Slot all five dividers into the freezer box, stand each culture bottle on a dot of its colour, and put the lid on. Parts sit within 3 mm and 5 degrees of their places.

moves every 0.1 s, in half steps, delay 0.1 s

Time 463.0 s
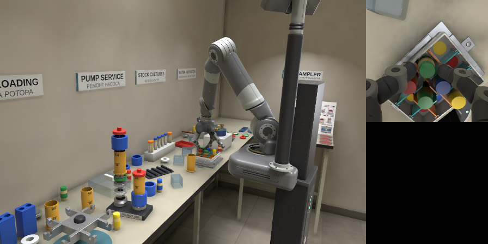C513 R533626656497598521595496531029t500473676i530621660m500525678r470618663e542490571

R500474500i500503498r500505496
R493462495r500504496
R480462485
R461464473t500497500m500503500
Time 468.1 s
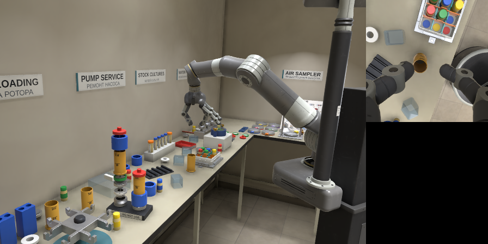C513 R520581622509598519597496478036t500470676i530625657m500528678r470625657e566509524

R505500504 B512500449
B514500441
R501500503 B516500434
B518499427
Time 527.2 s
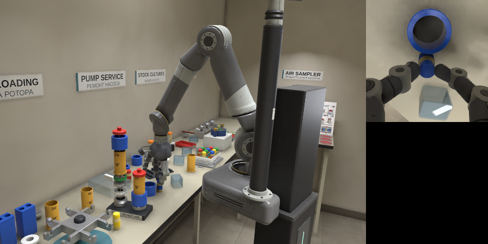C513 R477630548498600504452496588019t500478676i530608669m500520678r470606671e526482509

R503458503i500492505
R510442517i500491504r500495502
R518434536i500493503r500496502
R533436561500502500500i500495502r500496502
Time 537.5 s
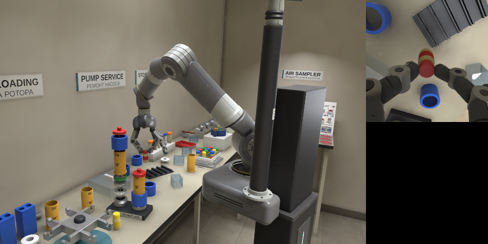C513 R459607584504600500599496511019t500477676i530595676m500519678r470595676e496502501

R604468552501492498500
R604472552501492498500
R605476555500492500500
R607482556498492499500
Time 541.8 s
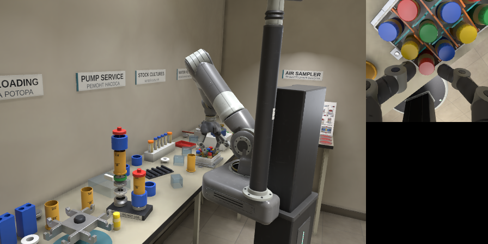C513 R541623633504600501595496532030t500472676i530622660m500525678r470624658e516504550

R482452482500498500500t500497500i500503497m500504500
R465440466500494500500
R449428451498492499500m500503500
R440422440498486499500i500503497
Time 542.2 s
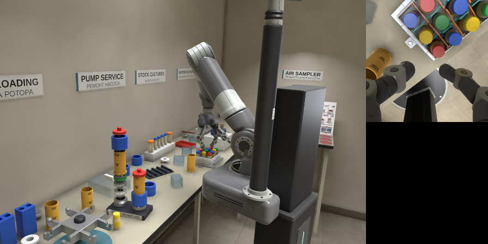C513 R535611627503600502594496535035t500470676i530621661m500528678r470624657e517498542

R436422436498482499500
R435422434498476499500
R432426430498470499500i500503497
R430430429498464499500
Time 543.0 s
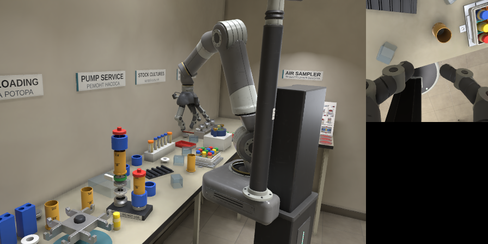C513 R505579596503600504570495572036t500469676i530617663m500529678r470624657e539478509

R425444421498460499500
R424448418496460498500i500505496
R422452417498460499500i500506495
R420458417497460501500
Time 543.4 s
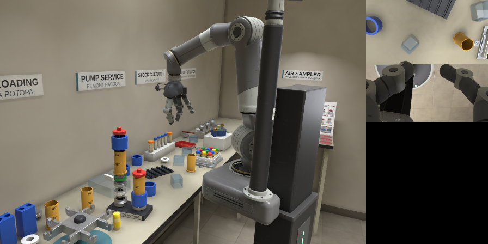C513 R489567579502600505544495589036t500469676i530617664m500529678r470624657e553475506

R421462415497462501500i500505496
R421466415498462499500i500505496
R422468413498460499500i500505496
R422472411498460499500i500503497
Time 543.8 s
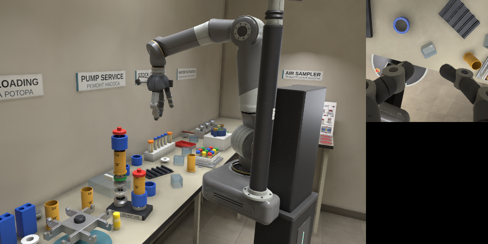C513 R471558559501600505515495599036t500469676i530622659m500529678r470624657e554475505

R424476412499462502500
R425480410499462502500
R426480408497462501500e456508471
R425484406498462499500
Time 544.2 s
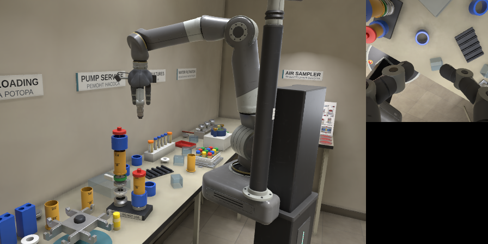C513 R455553539500600505485495599036t500469676i530624657m500529678r470624657e548476501

R426488402500460500500
R432492404499460502500
R435494401497462501500
R441498397499462502500
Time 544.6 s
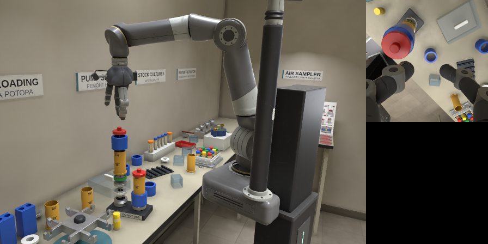C513 R439550517499600504456496590036t500469676i530624657m500529678r470624657e537478493

R450506392499462502500
R468516389499464502500
R489530391499468502500
R516552405498472499500
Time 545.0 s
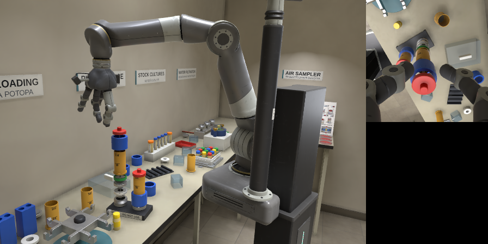C513 R430553492497600504432495573036t500469676i530624657m500529678r470624657e530481487

R537572427498476499500
R545592449499484502500
R545604465499488502500e524492495
R538610477e509498489
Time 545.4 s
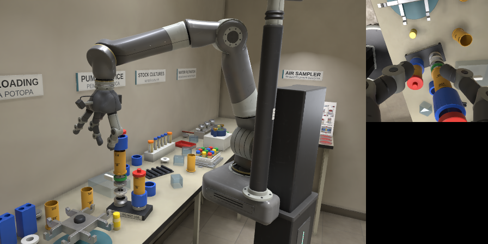C513 R438571477497600504421495561036t500469676i530624657m500529678r470624657e535480485

R530614486498498499500e495504487
R523618492
R517616496499500502500
R512612496
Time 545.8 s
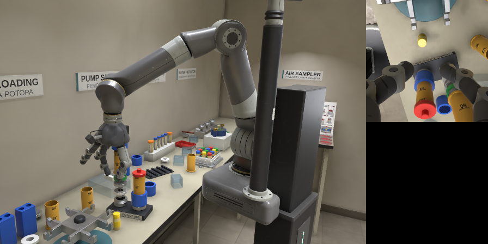C513 R444597474498600503420496559036t500469676i530624657m500529678r470624657e533481482

R507602499
R504578502
R501550503
R502522501
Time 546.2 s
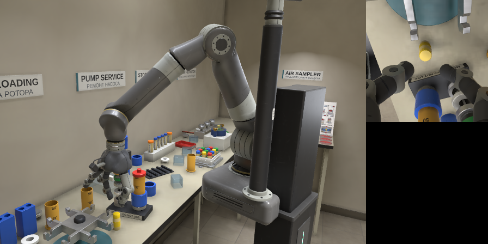C513 R445617474497600503420496559036t500469676i530624657m500529678r470624657e525486477

R500506500
hold
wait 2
R502522501
R502546501
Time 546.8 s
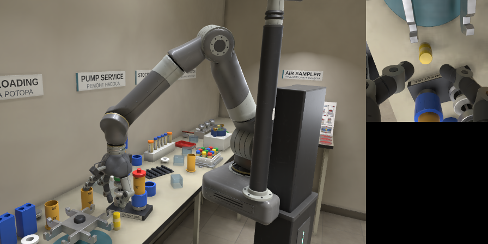C513 R445619474497600503420496560036t500469676i530624657m500529678r470624657e523486476

R499552502
R500544500e476518484
R502524501
hold
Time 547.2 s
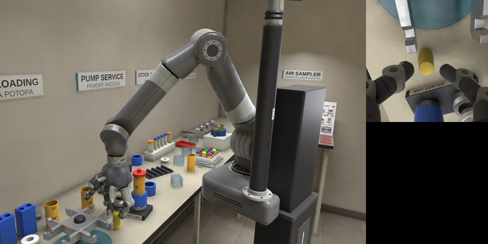C513 R445629474497600503420496560036t500469676i530624657m500529678r470624657e517490473

R500500500
Rt500504500m500495500
Rm500497500
Rt500504499i500498502m500494498r500498501
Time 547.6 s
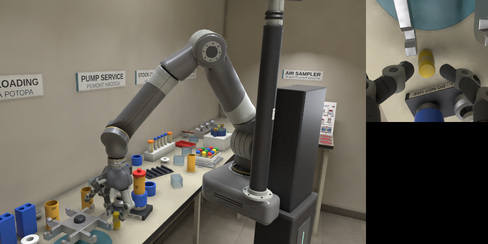C513 R445630474497600503420496560035t500470676i530624657m500528678r470624657e517491473

Rt500503500i500501500m500497500r500500499
Rt500505500m500495500r500501499
Rm500497501
Rt500505500m500496500
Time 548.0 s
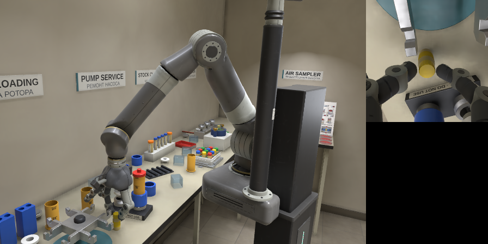C513 R445630474497600503420496560025t500474676i530625657m500523678r470624657e517491473

Rt500501499
Rt500504498i500498501m500492497r500496504
Rt500507497i500494505m500487495r500493506
Rt500509497i500491508m500486494r500493506
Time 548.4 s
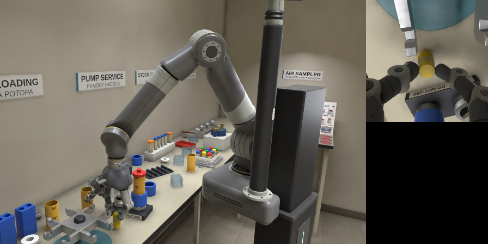C513 R445630474497600503420496560021t500477676i530623658m500521678r470625657e517491473

Rt500509497i500492506r500492506
Ri500494504r500492506
Ri500495504m500487496r500492506
Ri500493504r500492505
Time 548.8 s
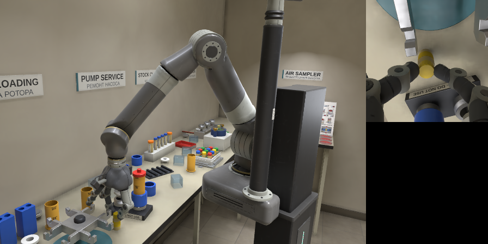C513 R445630474497600503420496560019t500477675i530612667m500519677r470615664e517491473

R500496500i500493504r500492505
R500476500i500495503r500492505
R500450500i500494503r500492505
R497420501r500492504
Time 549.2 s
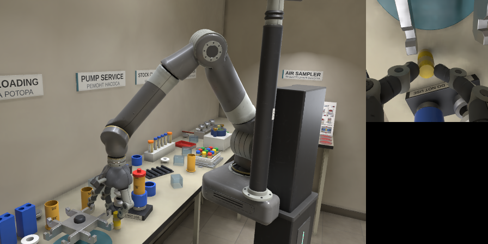C513 R445628474497600503420496560019t500477675i530604672m500519677r470606671e518490473

R491400505
R482388508i500496502r500496502
R471384512i500496502r500496502
R463386517
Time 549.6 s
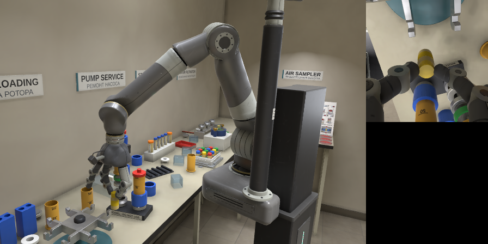C513 R443607475496600503420495560019t500477675i530600674m500519678r470598675e528484479

R456390523
R450394531
R445398538i500498500e478508500
R442404550
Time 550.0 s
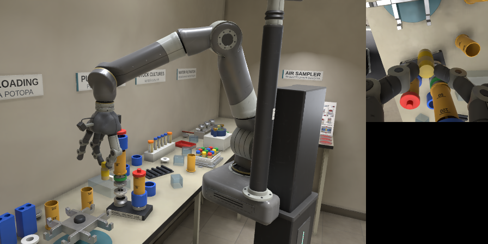C513 R434582480496600503420495560019t500477675i530597676m500519678r470595676e530482483

R445410559
R453422580
R467434595
R490454606
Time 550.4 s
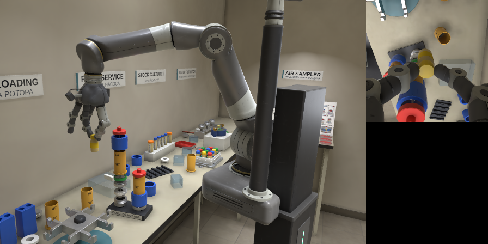C513 R422562493497600503420496560019t500477675i530595676m500519678r470595676e523485484

R513472614
R536488615
R551502610
R561512603
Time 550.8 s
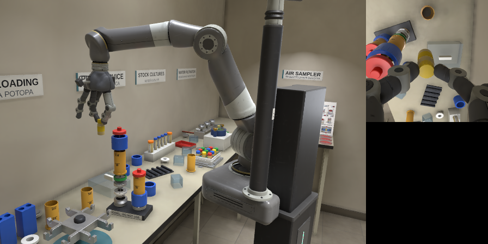C513 R424555517497600502420496560019t500477675i530595676m500519678r470595676e522484492

R567518599
R571522595501504498500e535486519
R574524594501510498500e532488516
R575526590502520501500e530490517
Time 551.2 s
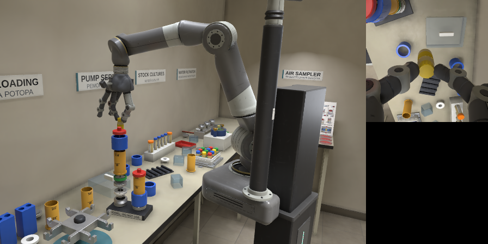C513 R438559540497600502420496560019t500477675i530595676m500519678r470595676e530480498

R576526588502530501500e528492516
R577528586501538498500
R578530589501546498500
R578532587500550500500
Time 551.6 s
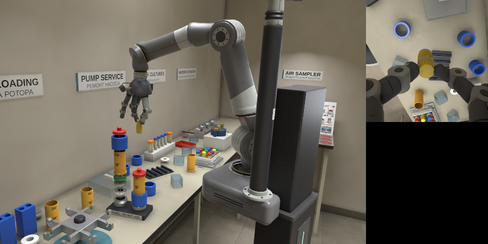C513 R455565560497600503435496576019t500477675i530595676m500519678r470595676e536479502

R579530585500552500500
R579530585503552499500
R577532584503552499500
R577532584500552500500
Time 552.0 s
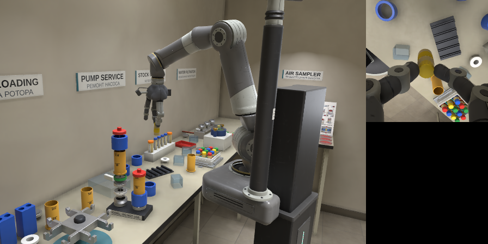C513 R473572580499600504470496595019t500477675i530595676m500519678r470595676e537478506

R581532586500552500500e465512522
R580530588501552498500
R577528586503552499500
R578530589502552501500
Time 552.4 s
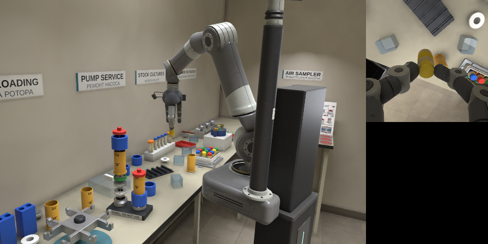C513 R490580599501600503511497599019t500477675i530595676m500519678r470595676e529481511

R578528589502552501500
R575526590503552499500
R573526589503552499500
R574526594502552501500
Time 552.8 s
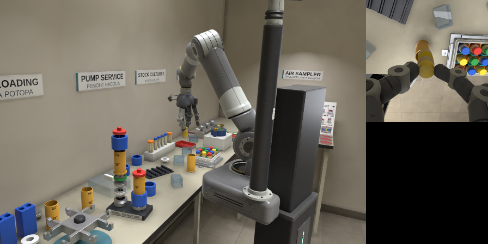C513 R507586619502600503549496587019t500477675i530595676m500519678r470595676e520488524

R573524595502552501500
R570524597500552500500e479564591
R566528597503550499500
R561536597503544499500
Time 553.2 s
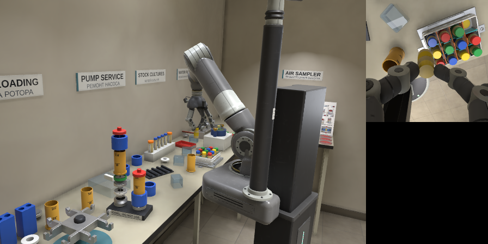C513 R523592641503600501580497560019t500477675i530595676m500519678r470595677e514501544

R556544593502534501500
R543562579502524501500
R528574557502516501500
R513564531
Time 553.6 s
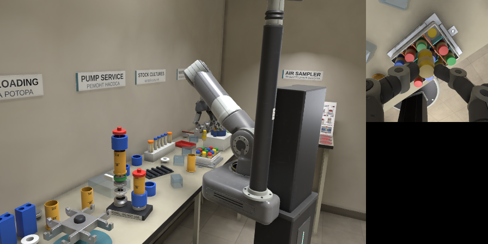C513 R535602661504600500593496535019t500477675i530595676m500519678r470595677e516517565

R504544512504502500500
R497522501
hold
hold
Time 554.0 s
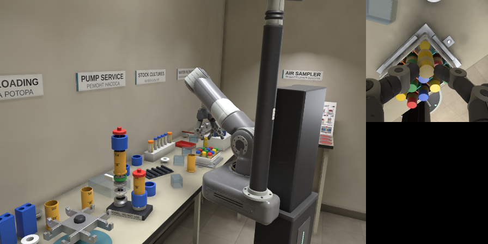C513 R537613665504600501595496532019t500477675i530595676m500519678r470595677e517524570

hold
hold
hold
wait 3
R500520500
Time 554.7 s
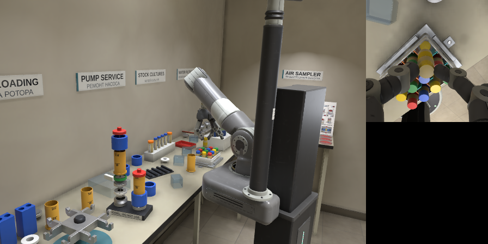C513 R537613665504600501595496532019t500477675i530595676m500519678r470595677e516523569

R500540500
R499550502
R500548500
R503538499
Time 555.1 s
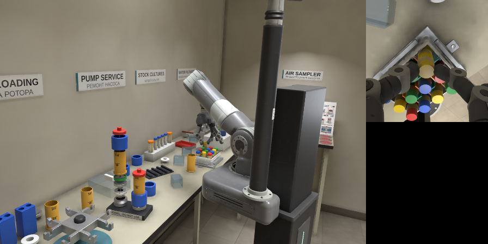C513 R537622665504600501595496532019t500477675i530595676m500519678r470595677e516526571

R500524500t500507498m500490496
R500510500t500502499m500497499
Rt500499500m500501500
R500500500t500498500m500502500
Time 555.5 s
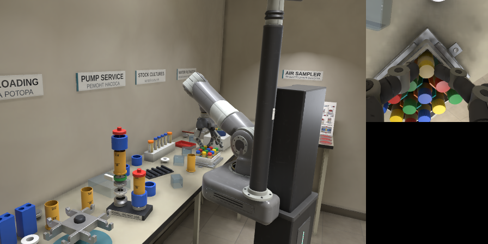C513 R537626665504600501595496532020t500477675i530595676m500520678r470595677e515529572

Rt500497500m500503500e494506500
Rt500497500
Ri500502499m500503500r500502499
Rt500499500i500509496r500508496
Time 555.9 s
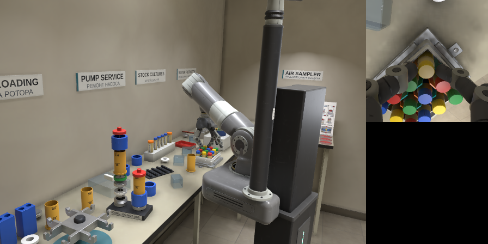C513 R537626665504600501595496532026t500474675i530595676m500523678r470595676e514529572

Ri500516492m500502500r500517491
Rt500499500i500517490r500520488
Ri500516489r500519487
Ri500514490r500511491
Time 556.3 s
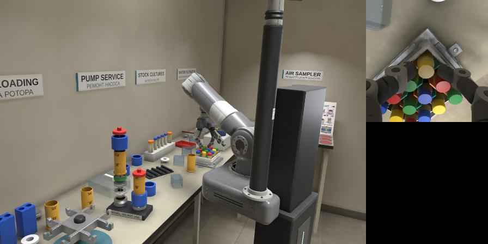C513 R537626665504600501595496532029t500473675i530610668m500525678r470612667e514529572

Rr500509492
R500496500i500507494
R500484500r500504496
R500466500r500502498
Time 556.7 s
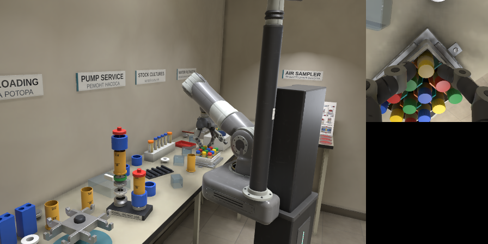C513 R537626665504600501595496532029t500472675i530622659m500525678r470623658e514529572

R500450500i500502499
R500442500
R500450500r500501500
R500466500
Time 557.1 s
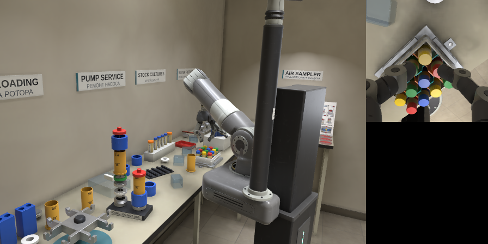C513 R537615665504600502595496532029t500472675i530625656m500525678r470624657e516525570

R500482500
hold
hold
hold
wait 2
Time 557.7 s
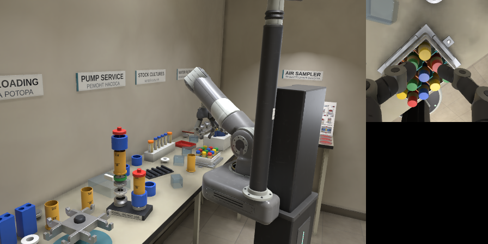C513 R537611665504600501595496532029t500472675i530625657m500525678r470625657e516523569

R494500498
R482502492
R466504483498500499500e491490485
R447506476499498497500e490480478
R430506466499498497500e485472468
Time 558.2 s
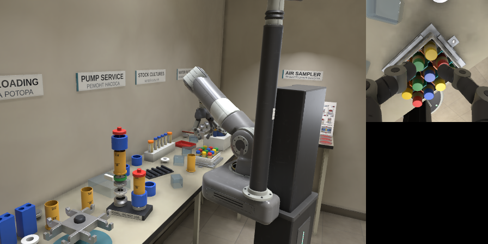C513 R533612663504600501595496532029t500472675i530625657m500525678r470625657e515522567

R411508454499496497500e482468460
R396508443501492498500e481464451
R381508433502490496500e482460445
R367504418503488497500e484456439
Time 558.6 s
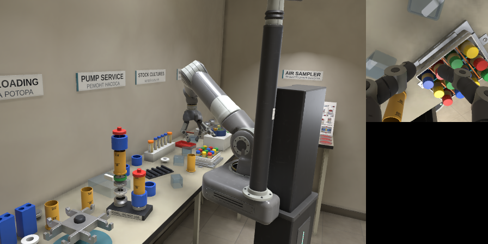C513 R514614654506600501593494535029t500472675i530625657m500525678r470625657e512515559

R356500405505484498500e487454432
R349496394507480499500e493454430
R346490381510478502500e498452428
R347486369511474505500e505454426
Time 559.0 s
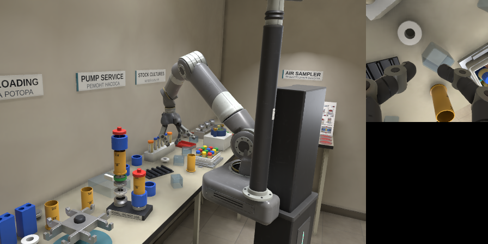C513 R483614633508600506588490546029t500472675i530625657m500525678r470625657e509505544

R351480358511472509500e512456429
R361474351512472512500e518458432
R373470347512472514500e523462436
R387468346511472515500e525466441
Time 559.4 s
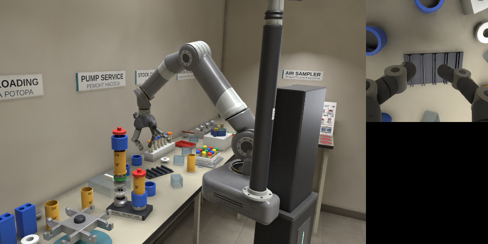C513 R450610601499599517577490562029t500472675i530625657m500525678r470625657e511495527

R402468351509472515500e526470448
R421468363508474516500e527474457
R438472379506478516500e527478466
R456476399504482512500e522484474
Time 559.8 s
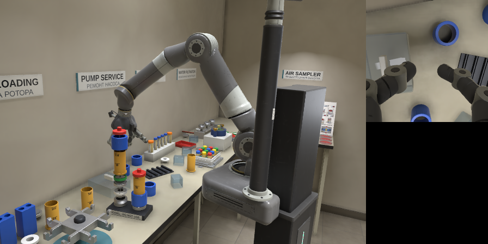C513 R428603568484596523564492577029t500472675i530625657m500525678r470625657e517488515

R469482424501488509500e516488483
R481488453500492506500
R493496480
hold
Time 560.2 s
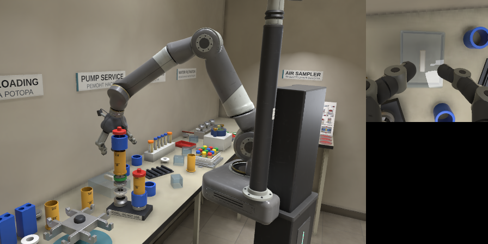C513 R420598550475594524556494583029t500472675i530625657m500525678r470625657e520485511

hold
hold
hold
hold
R502500501
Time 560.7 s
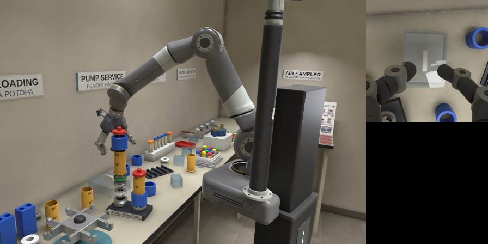C513 R420598550474594523556495583029t500472675i530625657m500525678r470625657e521485511

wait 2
R500502500
R500518500
R500538500
R500558500
